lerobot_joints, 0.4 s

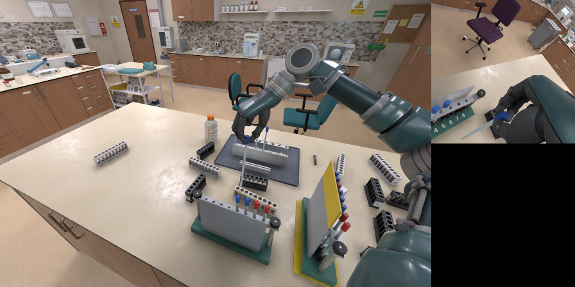R joints 126 80 -105 95 131 -86 -50, 442 -326 379, -1 6 -100, 33 94 6, 4, tips 16 40 123, 22 61 125, 4 57 121, -10 40 66, -21 39 59. Torso joints 897. Base. Head -29 35. Camera 130 -49 655, 71 -39 -58, -48 -88 0
{"j1.pos": 125.8, "j2.pos": 80.1, "j3.pos": -104.8, "j4.pos": 95.1, "j5.pos": 130.7, "j6.pos": -85.7, "j7.pos": -49.8, "grip.pos": 4, "thumb_x.pos": 16.3, "thumb_y.pos": 40.1, "thumb_z.pos": 123.3, "index_x.pos": 22.0, "index_y.pos": 60.9, "index_z.pos": 124.5, "middle_x.pos": 3.8, "middle_y.pos": 57.3, "middle_z.pos": 121.2, "ring_x.pos": -9.8, "ring_y.pos": 40.1, "ring_z.pos": 66.1, "little_x.pos": -21.2, "little_y.pos": 39.2, "little_z.pos": 59.3, "t1.pos": 896.7, "forward.pos": 0.0, "left.pos": 0.0, "turn_left.pos": 0.0, "pan.pos": -28.6, "tilt.pos": 35.5}

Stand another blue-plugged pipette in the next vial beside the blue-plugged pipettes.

{"j1.pos": 123.8, "j2.pos": 73.5, "j3.pos": -103.7, "j4.pos": 98.2, "j5.pos": 141.0, "j6.pos": -93.4, "j7.pos": -64.2, "grip.pos": 0, "thumb_x.pos": 17.0, "thumb_y.pos": 49.8, "thumb_z.pos": 119.6, "index_x.pos": 21.5, "index_y.pos": 54.8, "index_z.pos": 122.6, "middle_x.pos": 4.2, "middle_y.pos": 54.1, "middle_z.pos": 119.8, "ring_x.pos": -9.9, "ring_y.pos": 40.0, "ring_z.pos": 66.2, "little_x.pos": -20.8, "little_y.pos": 39.1, "little_z.pos": 58.9, "t1.pos": 896.8, "forward.pos": 0.0, "left.pos": 0.0, "turn_left.pos": 0.0, "pan.pos": -28.5, "tilt.pos": 35.4}
